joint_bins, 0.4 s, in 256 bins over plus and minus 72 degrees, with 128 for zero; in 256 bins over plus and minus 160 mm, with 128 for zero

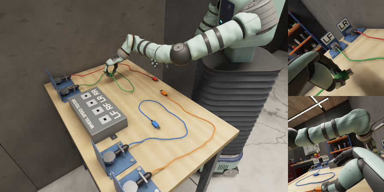R joints 20 12 -32 92 113 -44 -7, 400 91 89, -31 92 -25, 83 39 40, 52, tips 13 7 104, 18 71 106, 4 72 105. L joints 66 21 -53 60 40 -90 116, 675 124 61, 23 -3 -97, -80 -58 -17, 13, tips 12 -25 104, 17 -50 106, 3 -52 105. Torso joints 285. Base. Camera 437 946 546, 6 -79 -61, -100 -5 -3

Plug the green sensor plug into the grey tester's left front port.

128 128 128 128 128 128 128 106 128 128 128 128 125 128 128 125 128 125 144 124 153 127 119 112 2 128 128 128 128 128 128 128 128 128 128 128 128 128
